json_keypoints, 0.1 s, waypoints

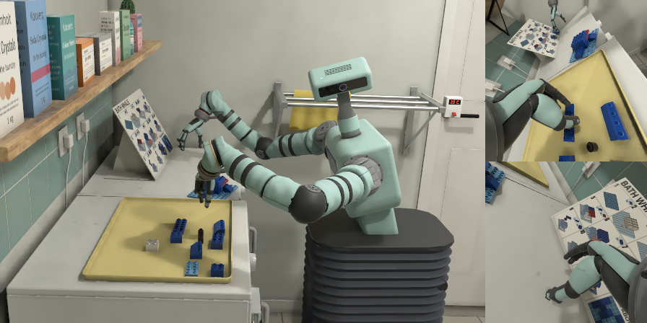R 639 -414 927, -1 0 -100, 86 51 -1, 64, tips 13 1 104, 18 78 105, 3 78 105. L 559 215 942, 1 -1 -100, -47 88 -1, 13, tips 13 -22 105, 13 -57 105, 6 -37 63. Base. Camera 497 1695 1527, -3 -95 -30, -100 2 4
{"right": {"points": [640.3, -413.7, 1046.7, 603.3, -435.1, 926.9, 675.6, -392.1, 926.5], "thumb": [13.0, 0.8, 104.1], "index": [18.1, 77.5, 105.5], "middle": [3.3, 77.6, 105.2]}, "left": {"points": [557.7, 215.6, 1062.0, 551.1, 229.1, 941.9, 566.6, 200.3, 942.2], "thumb": [12.6, -21.6, 104.8], "index": [12.9, -56.8, 105.3], "middle": [5.6, -36.9, 62.6]}, "base": [0.0, 0.0, 0.000]}

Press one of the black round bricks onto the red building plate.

{"right": {"points": [639.8, -413.3, 1046.8, 602.7, -434.8, 927.0, 675.2, -391.7, 926.5], "thumb": [12.3, 0.3, 103.9], "middle": [3.3, 77.5, 105.1]}, "left": {"points": [560.1, 297.2, 1045.2, 549.7, 309.9, 925.2, 571.0, 285.0, 925.2], "thumb": [12.7, -21.4, 104.8], "index": [13.0, -56.8, 105.4], "middle": [5.5, -37.0, 61.8]}, "base": [0.0, -0.3, 0.000]}
